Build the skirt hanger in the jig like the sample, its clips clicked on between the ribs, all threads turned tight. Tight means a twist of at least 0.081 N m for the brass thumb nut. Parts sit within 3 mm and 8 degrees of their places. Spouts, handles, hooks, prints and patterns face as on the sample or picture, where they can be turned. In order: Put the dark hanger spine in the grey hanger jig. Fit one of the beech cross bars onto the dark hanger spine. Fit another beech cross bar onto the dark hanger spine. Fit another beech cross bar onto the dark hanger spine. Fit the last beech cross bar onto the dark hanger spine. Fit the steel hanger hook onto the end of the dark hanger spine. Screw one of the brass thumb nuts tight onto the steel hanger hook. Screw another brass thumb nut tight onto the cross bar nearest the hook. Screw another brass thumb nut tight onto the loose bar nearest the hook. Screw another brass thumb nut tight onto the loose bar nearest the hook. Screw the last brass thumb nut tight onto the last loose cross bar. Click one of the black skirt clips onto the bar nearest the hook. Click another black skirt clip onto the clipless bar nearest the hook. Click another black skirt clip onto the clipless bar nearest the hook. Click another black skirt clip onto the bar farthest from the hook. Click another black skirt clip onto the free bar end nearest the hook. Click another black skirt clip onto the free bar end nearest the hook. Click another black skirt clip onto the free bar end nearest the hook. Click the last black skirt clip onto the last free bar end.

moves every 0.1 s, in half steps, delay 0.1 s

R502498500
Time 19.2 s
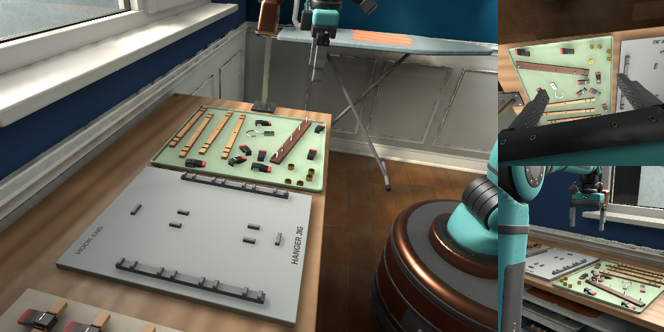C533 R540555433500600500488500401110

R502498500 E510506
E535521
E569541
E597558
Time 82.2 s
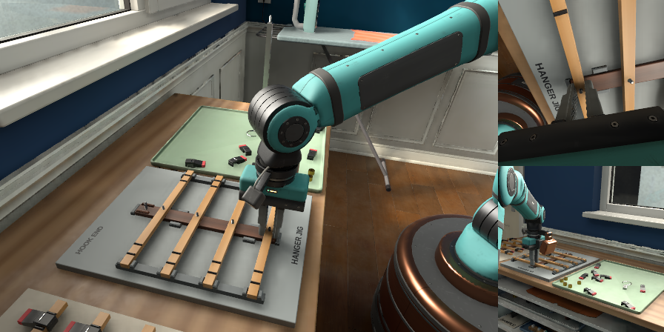C533 R514610362500600500403500525014

R502498501500500500509
hold
hold
R500490502
R500476502
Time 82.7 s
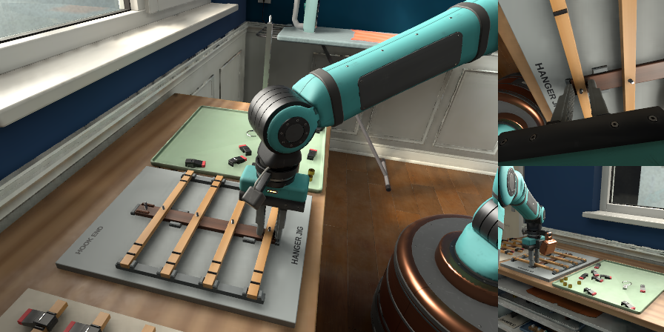C533 R514610362500600500403500525023

R503458514500494500500
R504440534500486500500
R507442562500474500500
R507460589500464500500
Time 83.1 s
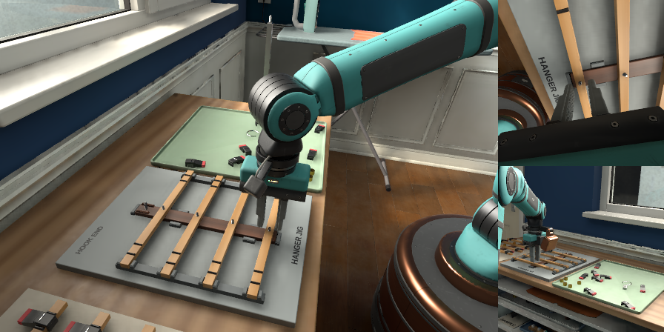C533 R514604364500600500402500521023

R507480602500458500504
R509492604500456500500
R510496600500456500500
R509498594500456500500
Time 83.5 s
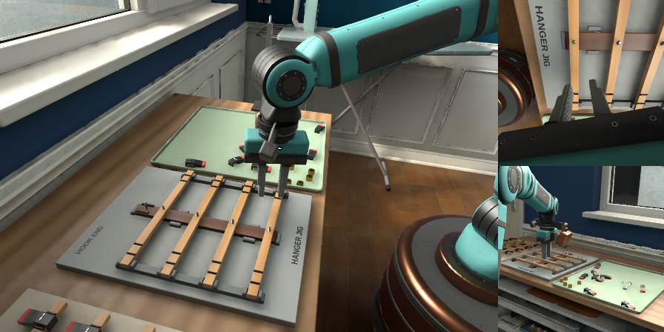C533 R515599381500600500400500497027

R507496591502456500500
R507496588502456500500
R508498586502456500500
R507498584500456500500
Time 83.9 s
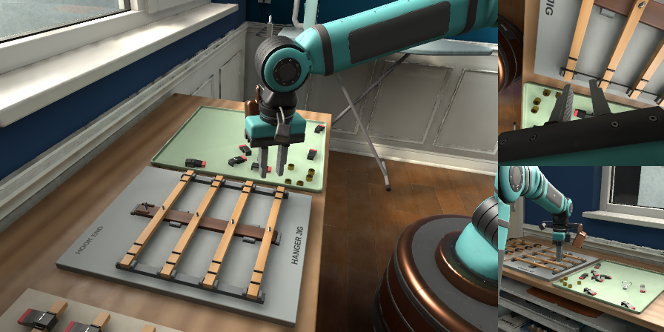C533 R517599399500600500406500467027

R506498582500454500500
R508496581500454500500
R509496581502456501500
R508496580502456501500
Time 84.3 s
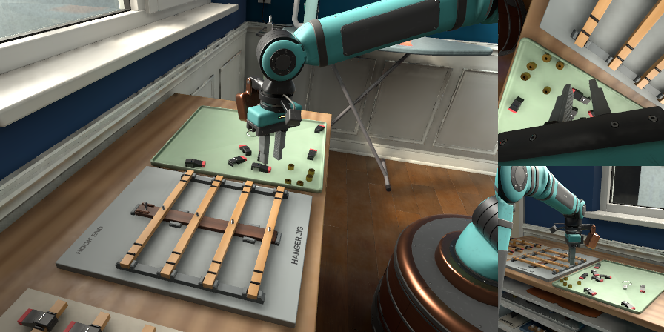C533 R517599412501600500417500444027

R507498579500456500500
R506498580500456500500
R507498582500456500500
R509498582501456502500
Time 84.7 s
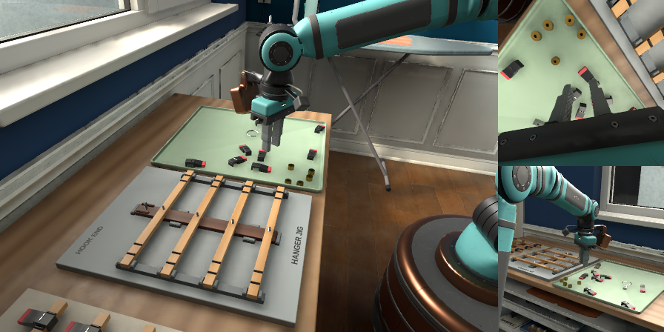C533 R518599426500600500435500424027

R509498583501456502500
R507498586500454500500
R507496589500454500500
R508498593500456500500
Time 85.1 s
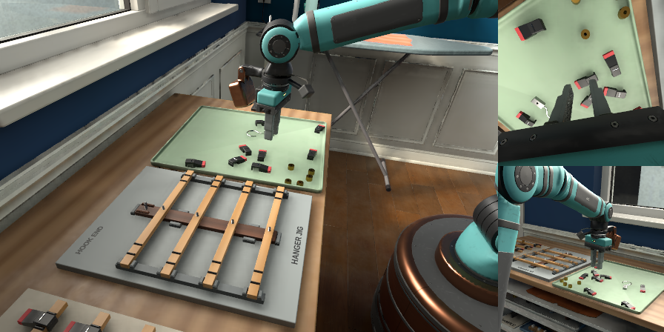C533 R520599441500600500459500409027

R509498597501456502500
R508502600500456500500
R508510596502460500500
R508520586502466500500
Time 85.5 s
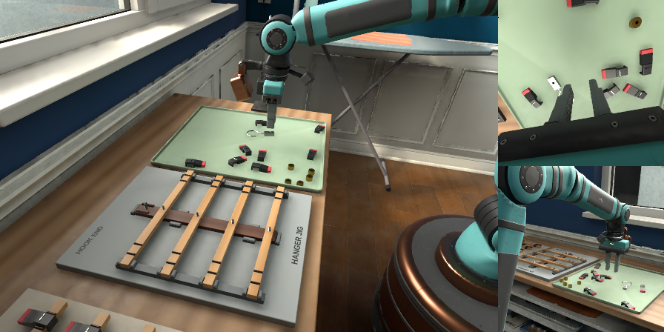C533 R521599458500600499486499401027

R507524564502474500500
R505524538500484500500
R502518516500490500500
hold
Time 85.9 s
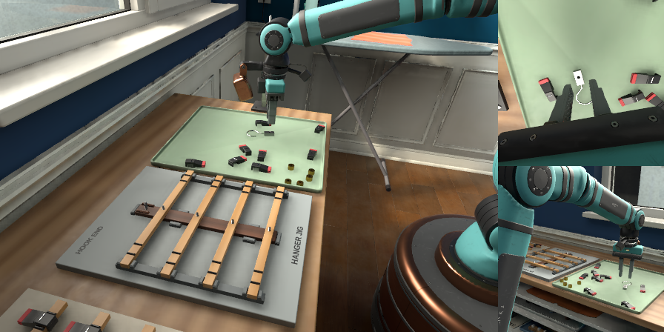C533 R522604471500600500504500400027

hold
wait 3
R502498496
hold
hold
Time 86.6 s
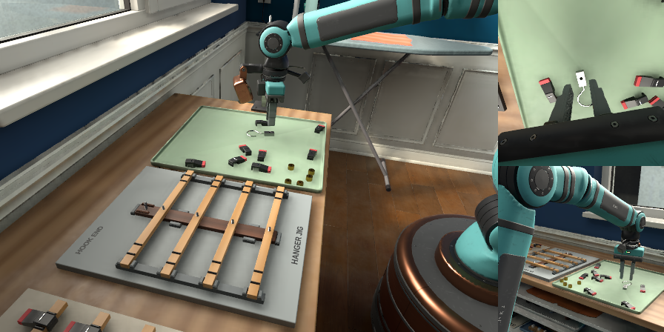C533 R522605472500600500506500400027

hold
R502510498
R502522498
R502534498500498500500
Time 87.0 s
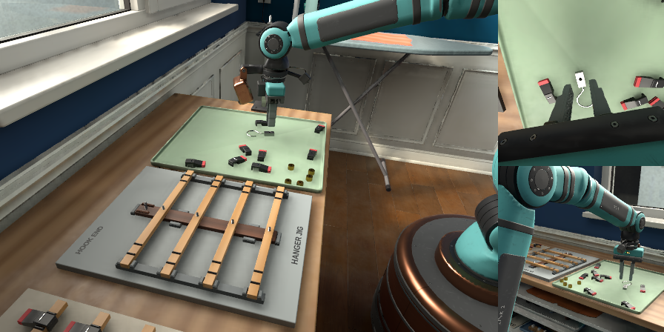C533 R522606471500600500506500400027

R500538498
R500532500
R502522500
hold
